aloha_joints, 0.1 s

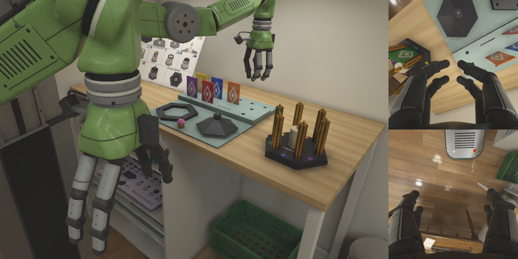R joints -11 -52 90 80 105 165 26, 362 -139 225, 0 0 -100, 0 100 0, 126, tips 18 -74 147, 18 74 147, -18 74 147, -18 -74 147. L joints 58 -2 72 39 127 139 24, 327 591 194, 0 -1 -100, -71 71 0, 14, tips 18 15 146, 18 -15 146, -18 -15 147, -18 15 147. Torso joints 842. Base. Camera 586 -384 501, -40 79 -46, 89 45 1
[1.012, -0.042, 1.258, 0.673, 2.213, 2.431, 0.411, 0.11, 0.018, 0.015, 0.146, 0.018, -0.015, 0.146, -0.018, -0.015, 0.147, -0.018, 0.015, 0.147, -0.198, -0.901, 1.574, 1.390, 1.832, 2.877, 0.459, 1.00, 0.018, -0.074, 0.147, 0.018, 0.074, 0.147, -0.018, 0.074, 0.147, -0.018, -0.074, 0.147, 0.842, 0.000, 0.000, 0.000]

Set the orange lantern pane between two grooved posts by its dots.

[1.127, 0.026, 1.225, 0.582, 2.294, 2.310, 0.023, 0.10, 0.018, 0.015, 0.146, 0.018, -0.015, 0.146, -0.018, -0.015, 0.147, -0.018, 0.014, 0.147, -0.200, -0.902, 1.575, 1.391, 1.831, 2.877, 0.460, 1.00, 0.018, -0.074, 0.147, 0.018, 0.074, 0.147, -0.018, 0.074, 0.147, -0.018, -0.074, 0.147, 0.842, 0.000, 0.000, 0.000]
